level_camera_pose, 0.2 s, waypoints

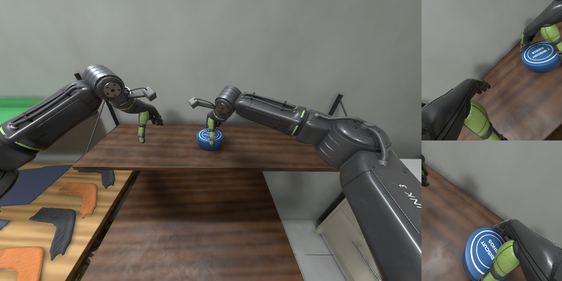R -4 328 514, -16 99 1, -12 -3 99, 96, tips 16 -20 119, 22 108 123, 4 107 125, -13 103 122, -28 101 104. L -221 277 455, 1 100 -1, -17 -1 -98, 96, tips 15 17 120, 21 -111 122, 4 -111 122, -13 -112 119, -28 -109 99. Base. Head 0 35. Camera 1445, 0 57 82, 100 0 0
R499582379484599501488497599096t500500500i500500500m500500500r500500500l500500500 L445569364501600499483499402096t500500500i500500500m500500500r500500500l500500500 B500500500 E500500

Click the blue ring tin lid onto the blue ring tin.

R499586379485599500489498599096t499515504i499488504m500495501r500498500 L445570364501600499483499402096 E500501
